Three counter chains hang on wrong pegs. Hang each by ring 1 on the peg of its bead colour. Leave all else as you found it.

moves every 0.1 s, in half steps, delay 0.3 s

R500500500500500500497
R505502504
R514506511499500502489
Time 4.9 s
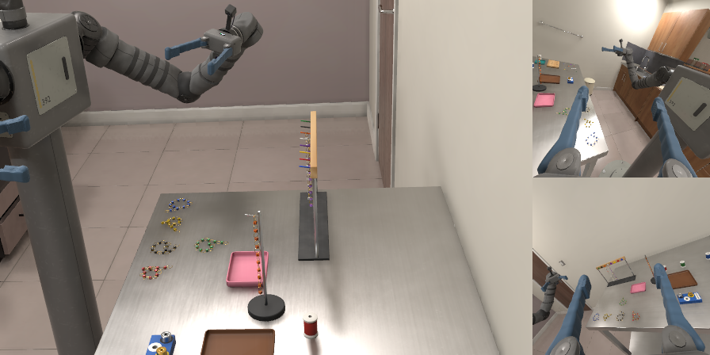C527 R388623535597507525521532408124e297683564 L443631680444507417418483554124e428680773

R533512523498502503500
R553520539495502506490
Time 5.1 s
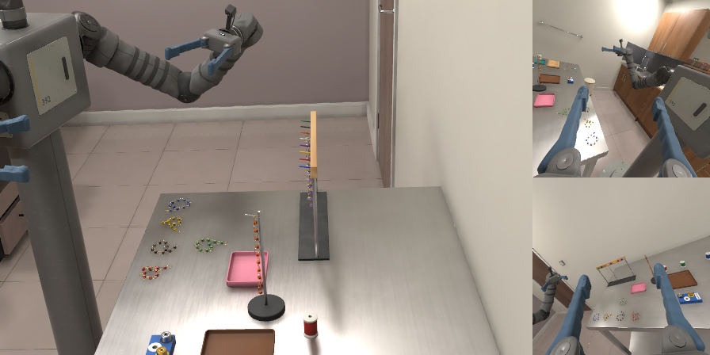C527 R388623535597507525521532408124e297683564 L443631680444507417418483554124e428680773

R575528556493504509500
R593536567491504511489
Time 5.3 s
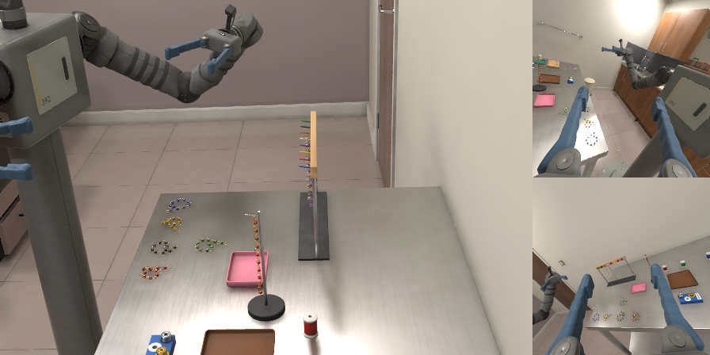C527 R389624535597508524521532408113e297683564 L443631680444507417418483554124e428680773

R602540574491504511500
R606542579491504511489e532506497
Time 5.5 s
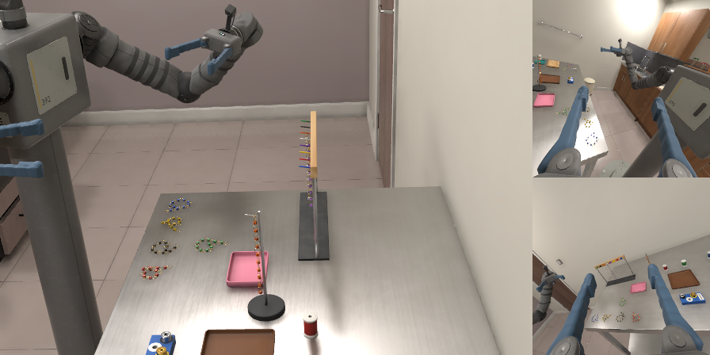C527 R394626539597510524519531407103e298684564 L443631680444507417418483554124e428680773

R607542581490506513500e537500491
R607542581490506513490
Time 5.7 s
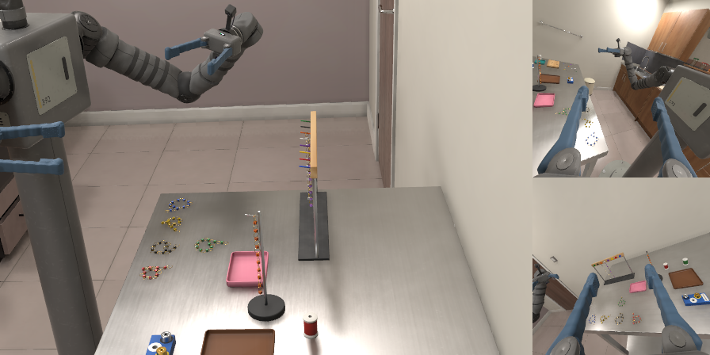C527 R402629545597514522517529406092e300685564 L443631680444507417418483554124e428680773

R608540579490506513500
R607540578490504513489
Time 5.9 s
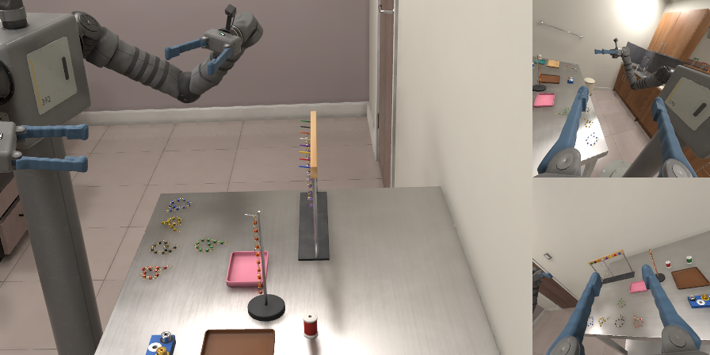C527 R411632551596518520515528405081e302685564 L443631680444507417418483554124e428680773

R608542579490504513500e562478475
R607542581490504513489e576480478
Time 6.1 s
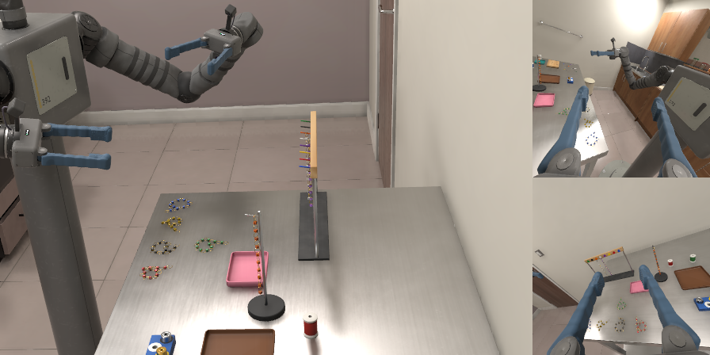C527 R420636558596522518512525404071e305685563 L443631680444507417418483554124e428680773

R607542581490506513500e589482483
R607542578490506513490e601484490
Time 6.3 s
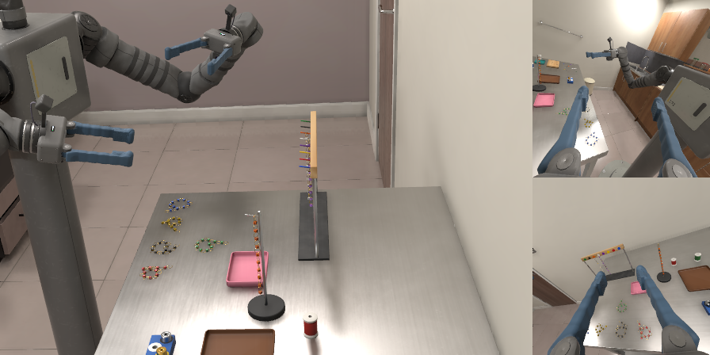C527 R429639564595526516510523403060e309683561 L443631680444507417418483554124e428680773

R607542578490506513500
R608542579490506513489
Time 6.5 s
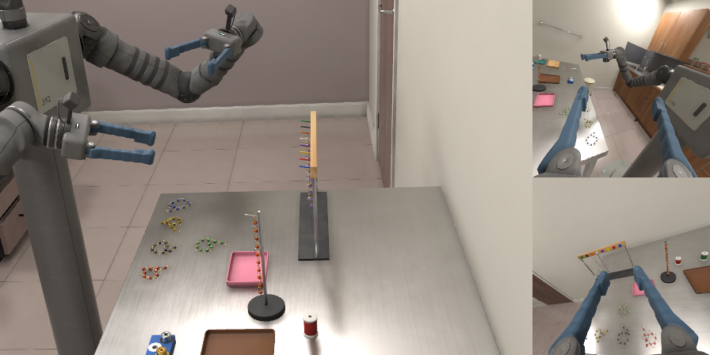C527 R438643571594530514508521402049e315681559 L443631680444507417418483554124e428680773

R608540579490506513500
R608540579490504513489
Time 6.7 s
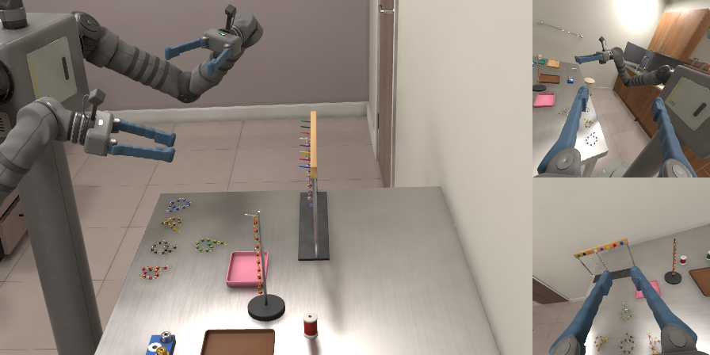C527 R447646578593534512506518402039e323680558 L443631680444507417418483554124e428680773

R608540579490504513500e615468518
R604540578490504513500e600420489
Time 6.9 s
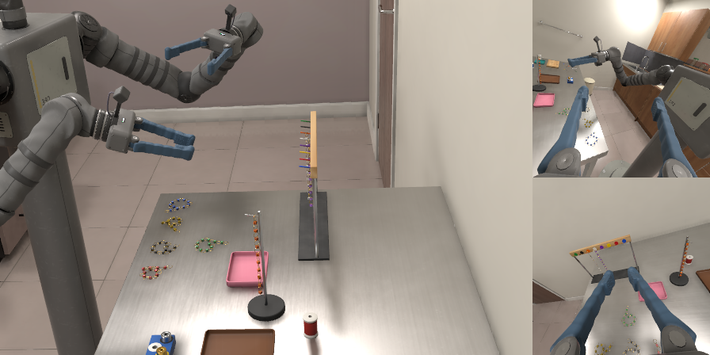C527 R456650584592538509504516401027e333679558 L443631680444507417418483554124e428680773

R601540576491504511496e590374469
R600540570491506511500e590352471
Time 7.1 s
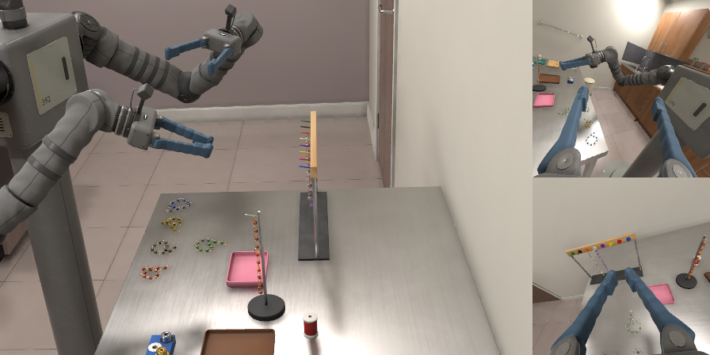C527 R465653591591542507502513401016e343678560 L443631680444507417418483554124e428680773

R600542567493506512500e601358494
R604542568492506514500e612378526
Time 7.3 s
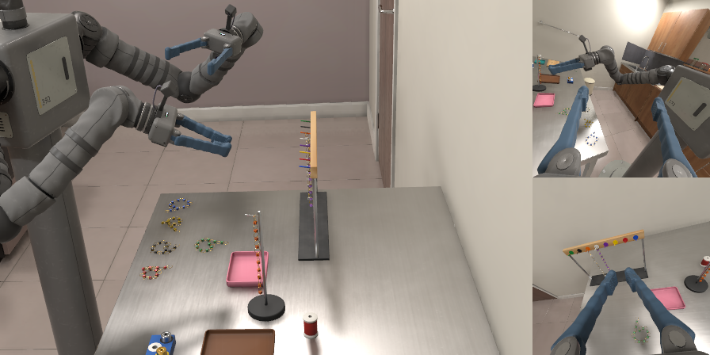C527 R474656598589545505500510401013e353674561 L443631680444507417418483554124e428680773

R601540568492504514500e612408551
R595536564490504513500e604438565
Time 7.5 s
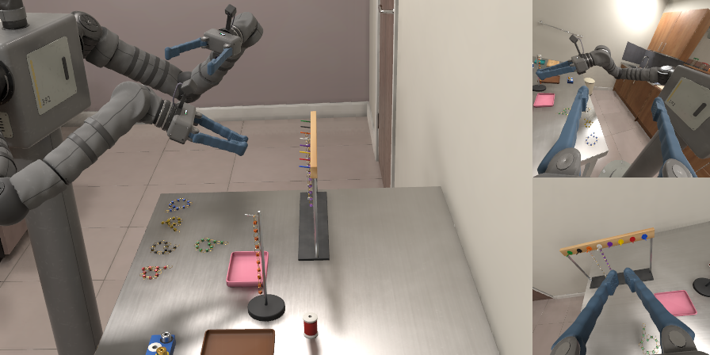C527 R483660604588548502499508400012e360662558 L443631680444507417418483554124e428680773

R580530554493504509500e587464567
R559522541494504508500
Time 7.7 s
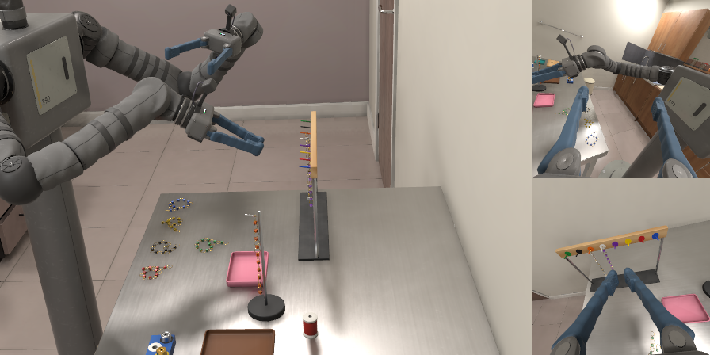C527 R492664610586551500497505400012e369651559 L443631680444507417418483554124e428680773

R538514527
R520506513
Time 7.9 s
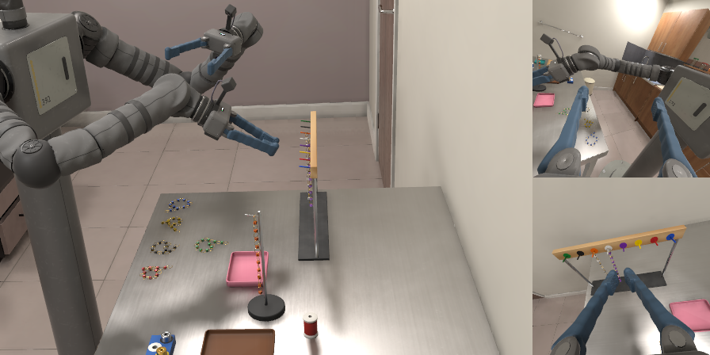C527 R499667616584554498496502400012e378645564 L443631680444507417418483554124e428680773

hold
hold
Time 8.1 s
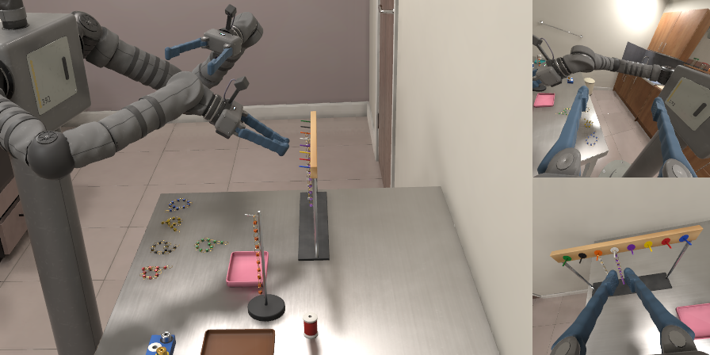C527 R504668619583556496494501400012e385643569 L443631680444507417418483554124e428680773

hold
R510504500
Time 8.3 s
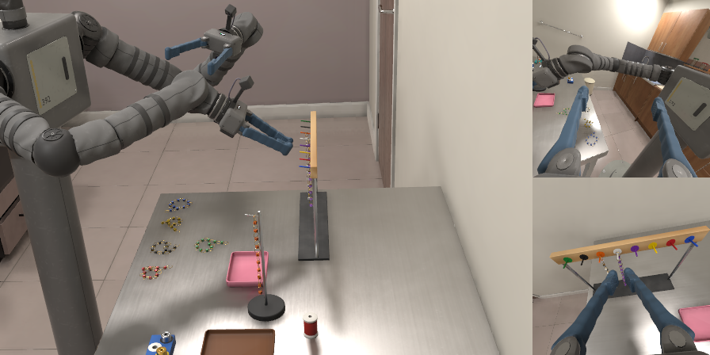C527 R506669620582556495494500400012e387643572 L443631680444507417418483554124e428680773

R523506500
R537510498
R545510497
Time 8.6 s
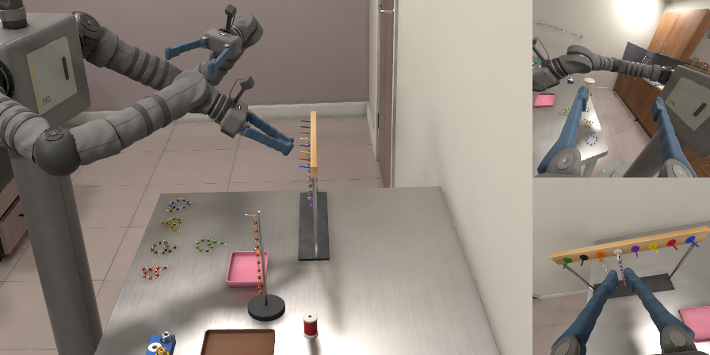C527 R506669620582556495494500400012e387643572 L443631680444507417418483554124e428680773

R542508497e522496524
R534504499e517488518
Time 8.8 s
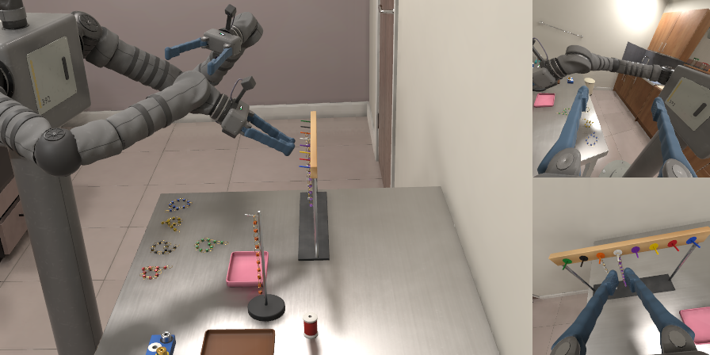C527 R507669620583556495494500400012e388643573 L443631680444507417418483554124e428680773

R523500500e513482510
R516500499e508484506
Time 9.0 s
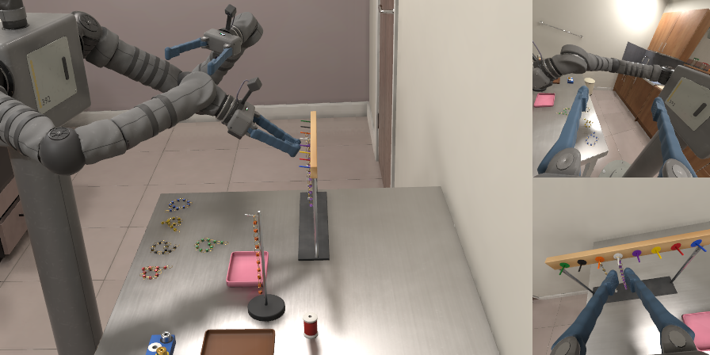C527 R511670620582556495494500400012e390644575 L443631680444507417418483554124e428680773

R508498499
hold
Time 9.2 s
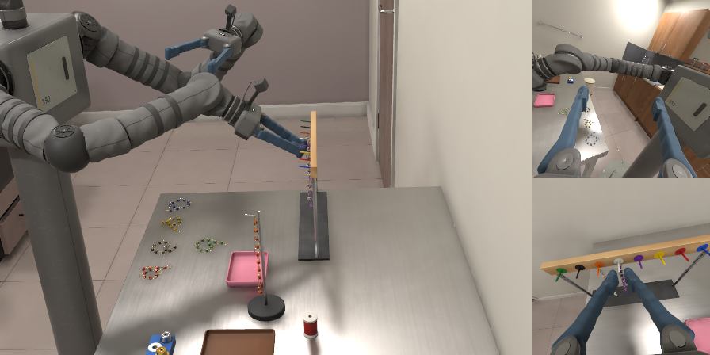C527 R514671620582557495494500400012e391643577 L443631680444507417418483554124e428680773

hold
hold
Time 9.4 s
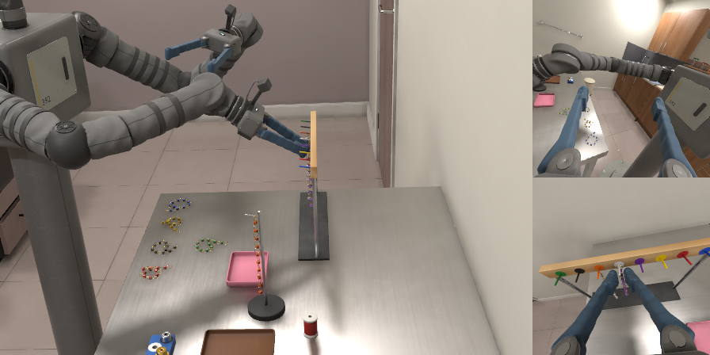C527 R516671620583556495494500400012e392641578 L443631680444507417418483554124e428680773

hold
hold
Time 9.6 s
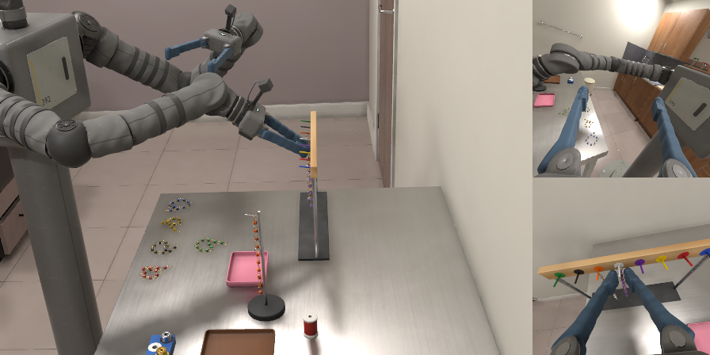C527 R516671620582556495494500400012e393641578 L443631680444507417418483554124e428680773

R500500500500498500497
hold
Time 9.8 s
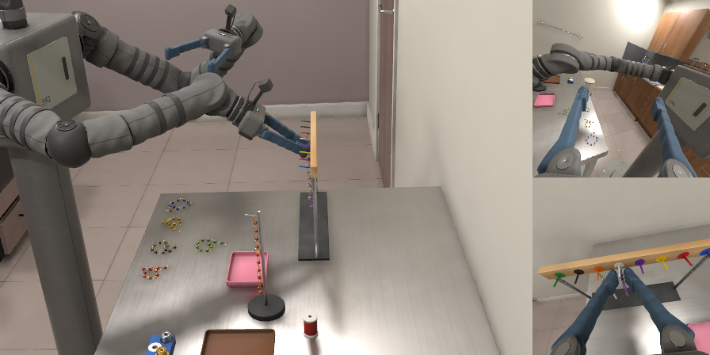C527 R516671620582556495494500400012e393641578 L443631680444507417418483554124e428680773

hold
hold
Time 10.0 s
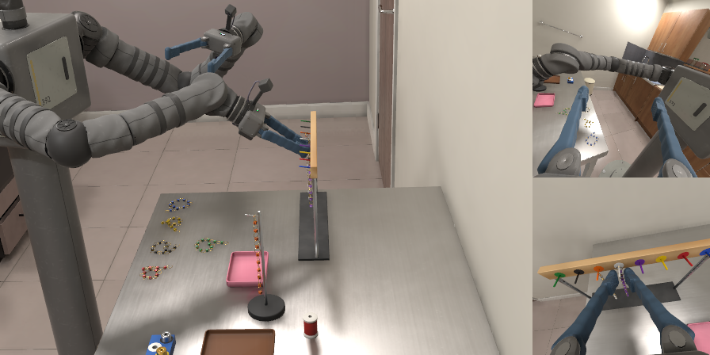C527 R516671620582556495494500400012e392641578 L443631680444507417418483554124e428680773

hold
hold
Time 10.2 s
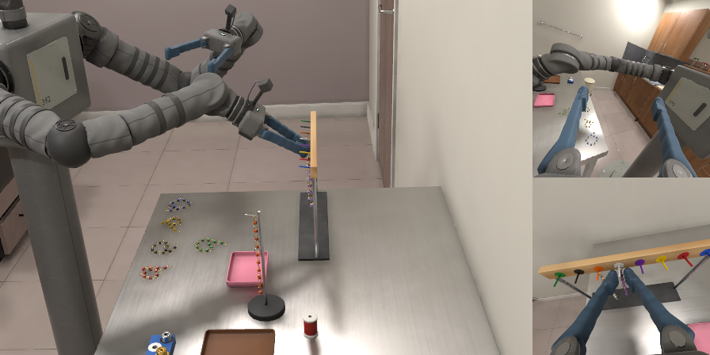C527 R516671620582556496495500400012e392641578 L443631680444507417418483554124e428680773

hold
hold
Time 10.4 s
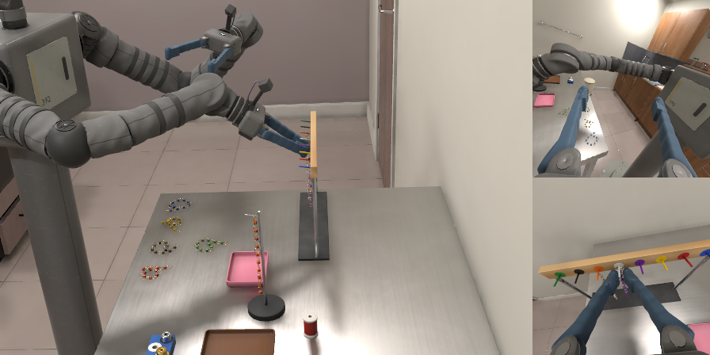C527 R516671620583556496495500400009e392641578 L443631680444507417418483554124e428680773

hold
hold
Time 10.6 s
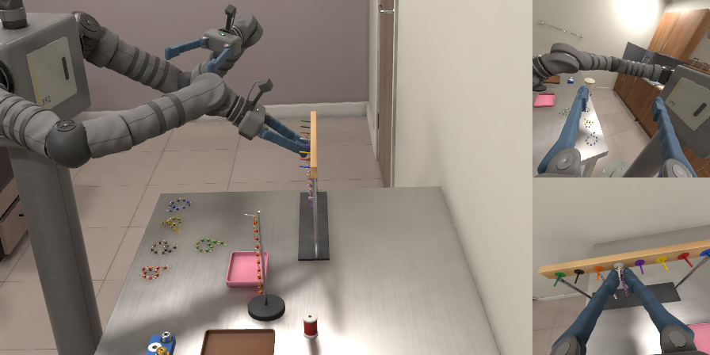C527 R516671620583556496495500400009e392641578 L443631680444507417418483554124e428680773

hold
R500500500500500500503
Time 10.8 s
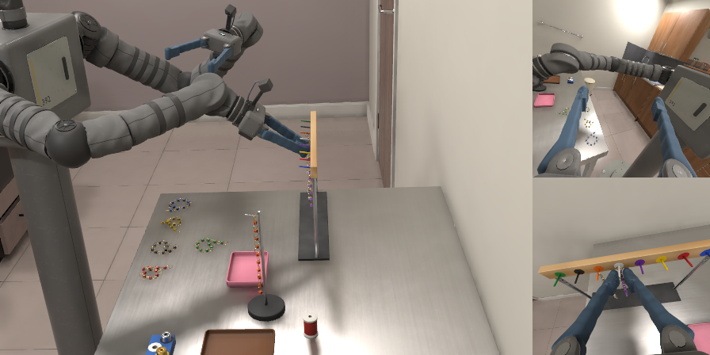C527 R516671620582556496495500400009e392641578 L443631680444507417418483554124e428680773

R500500500500500500503
R500500500500500500503
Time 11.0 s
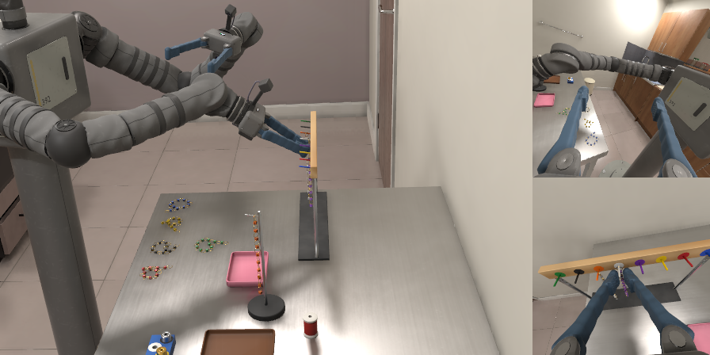C527 R516671620582556496495500400009e392641578 L443631680444507417418483554124e428680773

R500500500500500500503
R500500500500500500503
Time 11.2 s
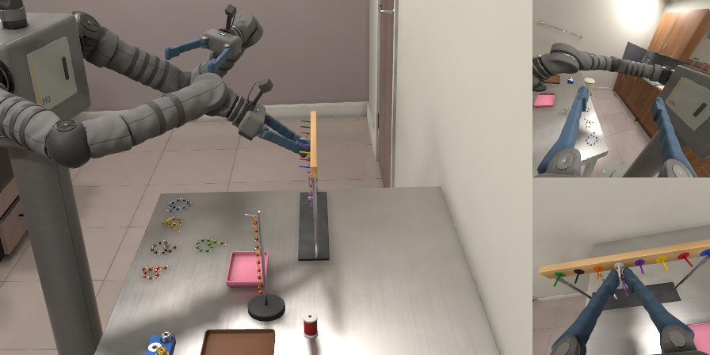C527 R516671620582556496495500400009e392641578 L443631680444507417418483554124e428680773

R500500500500500500495
hold
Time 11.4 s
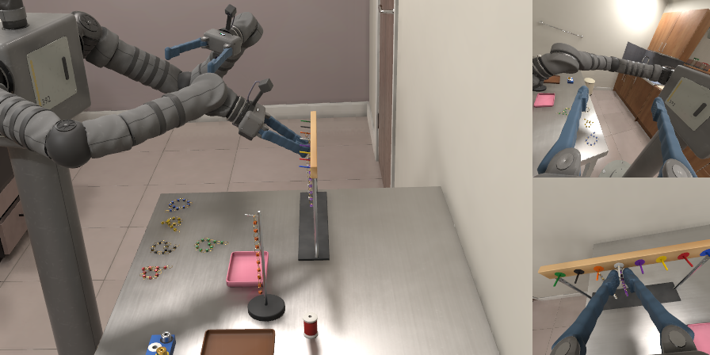C527 R516671620582556496495500400009e392641578 L443631680444507417418483554124e428680773

hold
hold
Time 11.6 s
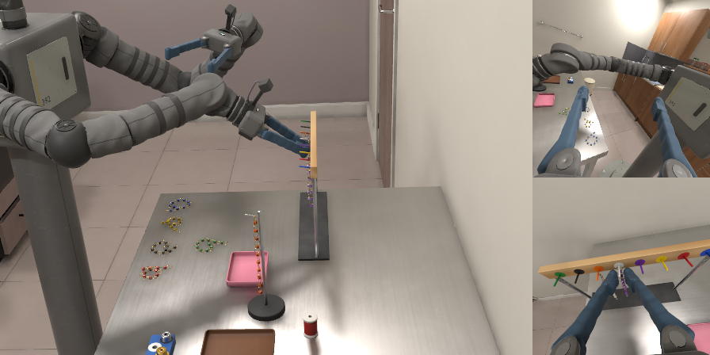C527 R516671620582556496495500400012e392641578 L443631680444507417418483554124e428680773

hold
hold
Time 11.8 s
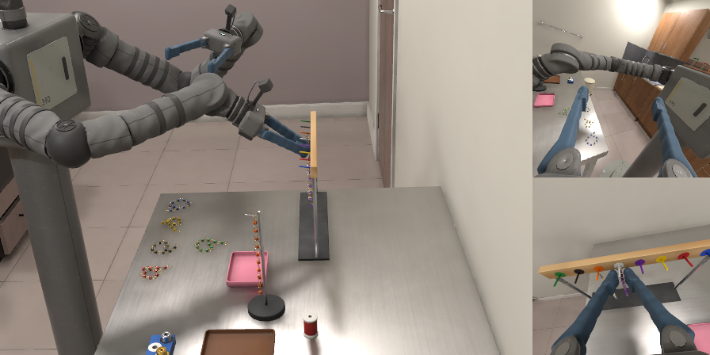C527 R516671620582556496495500400012e392641578 L443631680444507417418483554124e428680773

hold
hold
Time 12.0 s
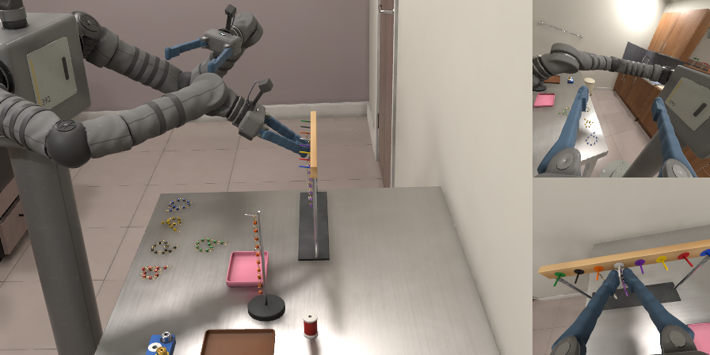C527 R516671620582556496495500400005e392641578 L443631680444507417418483554124e428680773

R500496500
R497494500
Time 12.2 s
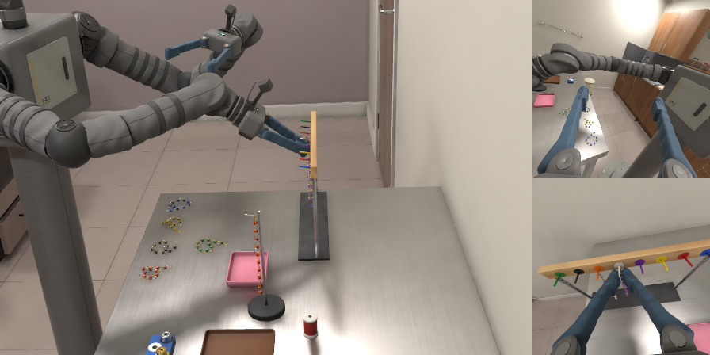C527 R516671620582556496495500400005e392641578 L443631680444507417418483554124e428680773

R490492500
R484494501
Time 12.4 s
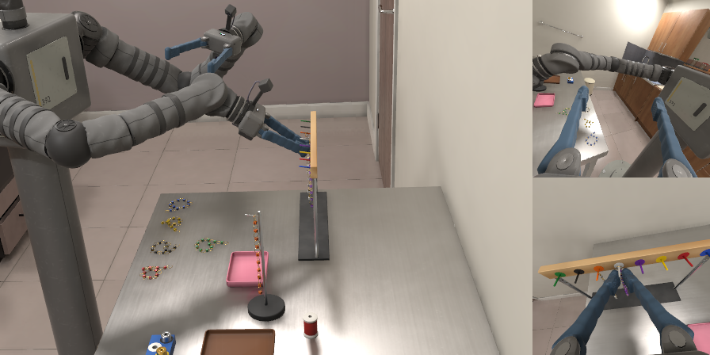C527 R516671620582556496495500400005e392641578 L443631680444507417418483554124e428680773

R477494500
R472494501
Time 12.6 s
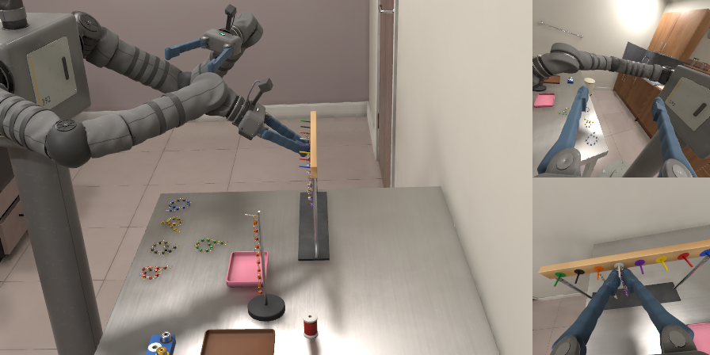C527 R516670620582556496495500400005e392641578 L443631680444507417418483554124e428680773

R469494501
R469494501
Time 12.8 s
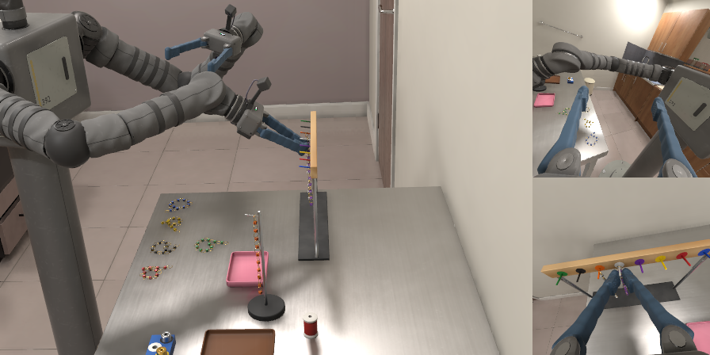C527 R515670620582556496495500400005e392640577 L443631680444507417418483554124e428680773

R471496498
R474496495
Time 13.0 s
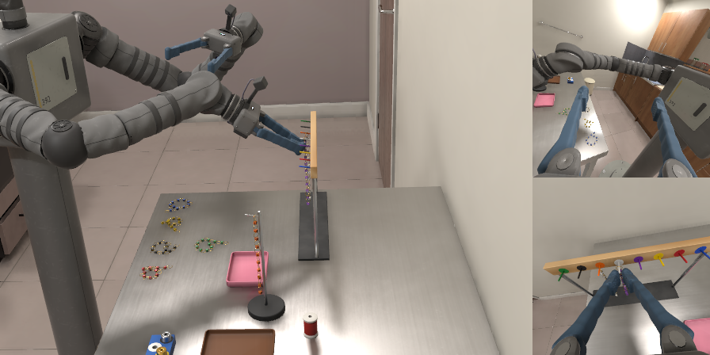C527 R513669620583556496495500400005e391640575 L443631680444507417418483554124e428680773

R481498488
R490498480
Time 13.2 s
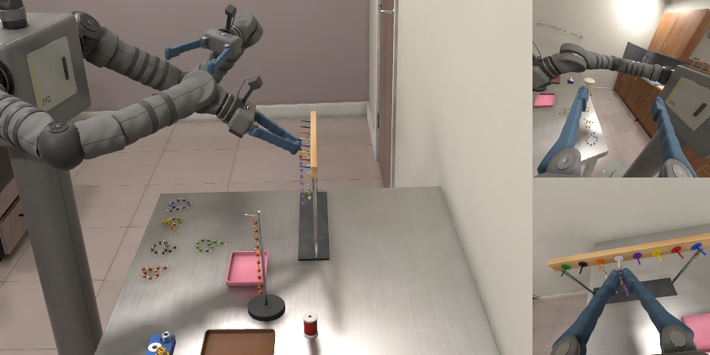C527 R510669620583556496495500400005e389640573 L443631680444507417418483554124e428680773

R498500473
R502500471
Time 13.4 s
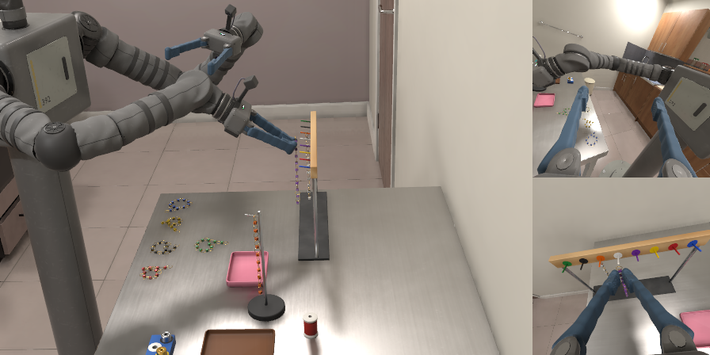C527 R508669620583556496495500400005e388640572 L443631680444507417418483554124e428680773

R503502470500502500500
R505502471
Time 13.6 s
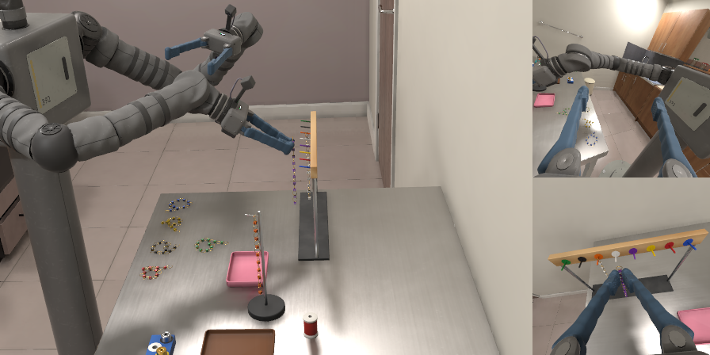C527 R506668618583556496495500400005e387640571 L443631680444507417418483554124e428680773

R504502475
R505500481
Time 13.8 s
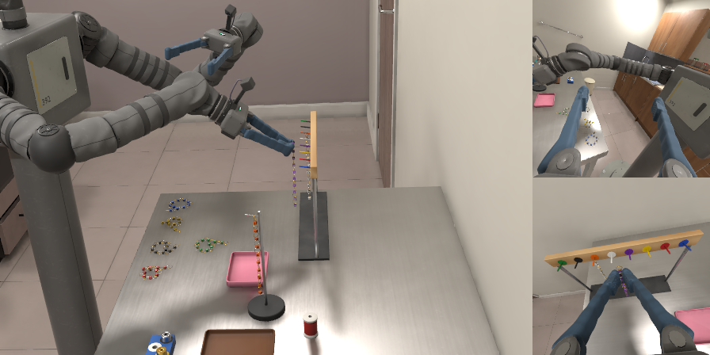C527 R507668616583556496495500400005e386640570 L443631680444507417418483554124e428680773

R501500488
hold
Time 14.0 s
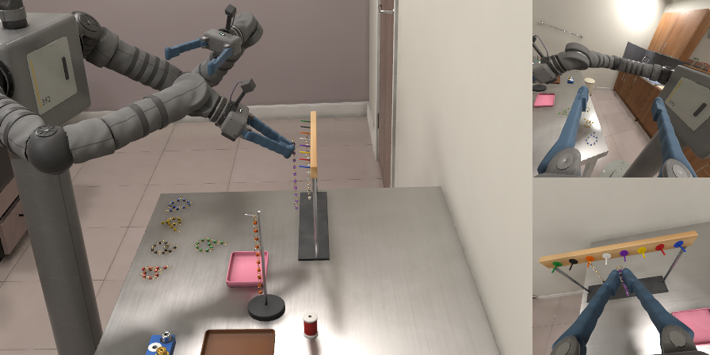C527 R507668614582556495494500400005e385640569 L443631680444507417418483554124e428680773

hold
hold
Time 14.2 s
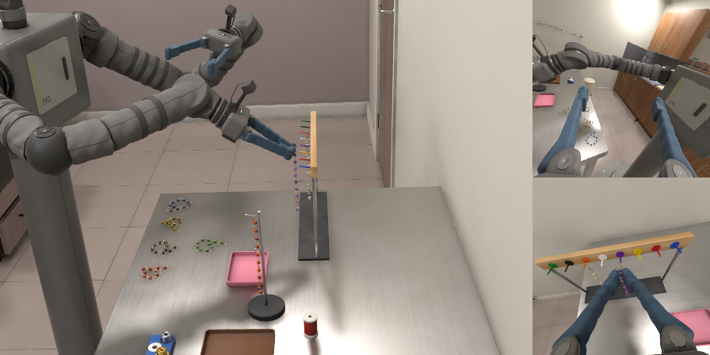C527 R507669612582556495494500400005e385640568 L443631680444507417418483554124e428680773

R506502499
R511502499
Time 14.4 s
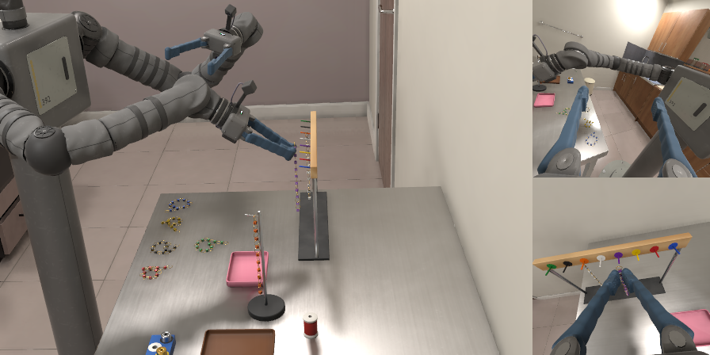C527 R507668611582556495494500400005e384640568 L443631680444507417418483554124e428680773

R518504499
R520504500
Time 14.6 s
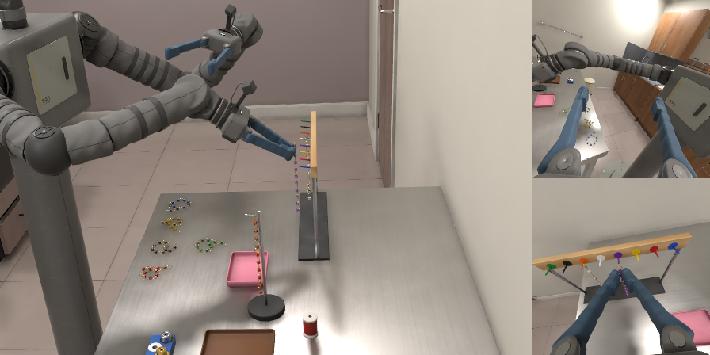C527 R507668611583556495494500400005e384640568 L443631680444507417418483554124e428680773

R520504500
R520504500
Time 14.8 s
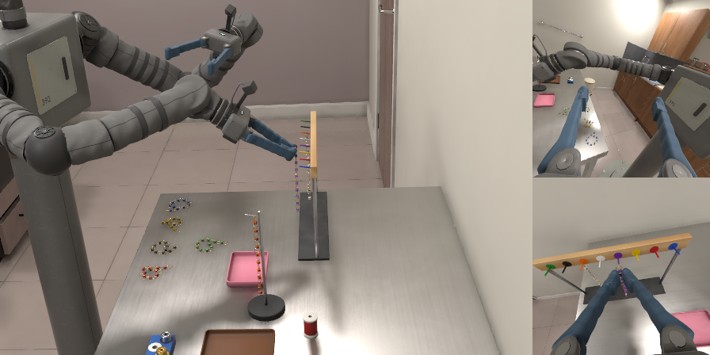C527 R508669611583556495494500400005e385640569 L443631680444507417418483554124e428680773

R518504499
R518506499498500499500
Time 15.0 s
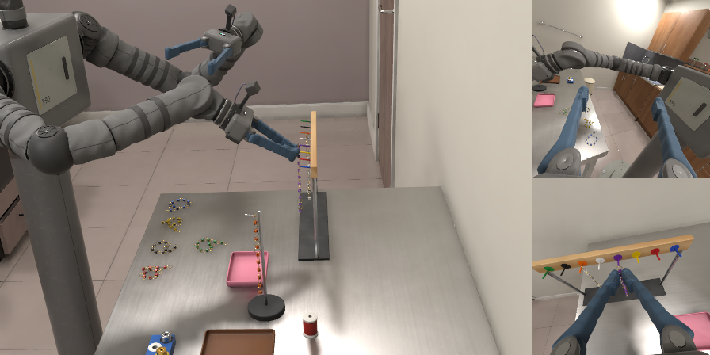C527 R510669611582556495494500400005e386640570 L443631680444507417418483554124e428680773

R514506498
R511506499498500499507
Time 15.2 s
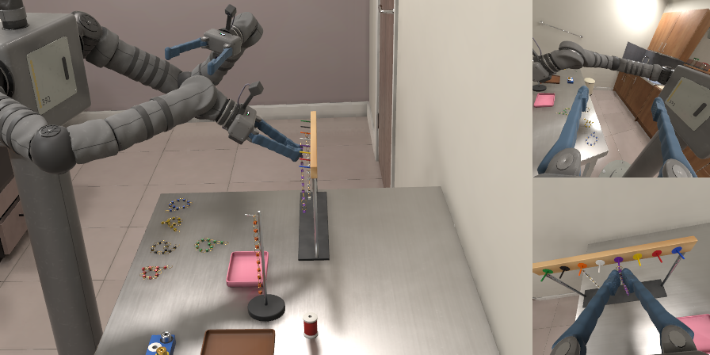C527 R511669611582556495494500400005e387640571 L443631680444507417418483554124e428680773

hold
hold
